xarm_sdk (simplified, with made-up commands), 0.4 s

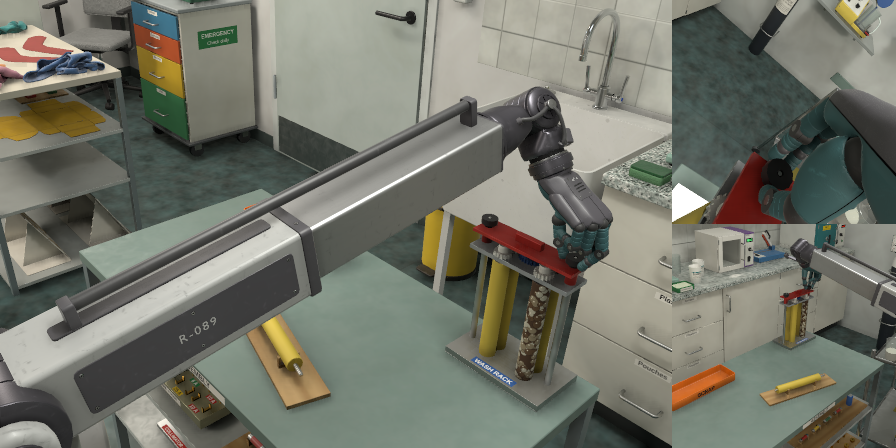R 854 77 273, 0 0 -100, 29 -96 0, 21, tips 15 28 122, 24 64 123, 6 65 123, -9 31 78, -18 32 70. Base. Camera 147 -568 818, 37 79 -49, 91 -41 2
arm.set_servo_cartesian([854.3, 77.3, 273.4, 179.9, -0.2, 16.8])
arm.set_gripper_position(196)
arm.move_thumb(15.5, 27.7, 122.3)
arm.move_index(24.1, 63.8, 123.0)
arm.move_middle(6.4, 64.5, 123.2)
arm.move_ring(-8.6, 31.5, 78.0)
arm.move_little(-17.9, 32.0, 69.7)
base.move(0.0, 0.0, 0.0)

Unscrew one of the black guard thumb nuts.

arm.set_servo_cartesian([853.6, 77.8, 274.1, 179.6, 0.0, 64.3])
arm.set_gripper_position(44)
arm.move_thumb(16.1, 44.9, 116.9)
arm.move_index(22.9, 55.7, 121.0)
arm.move_middle(5.4, 56.5, 119.2)
arm.move_ring(-8.4, 29.7, 71.4)
arm.move_little(-16.3, 31.2, 62.6)
base.move(0.2, -0.1, 0.0)
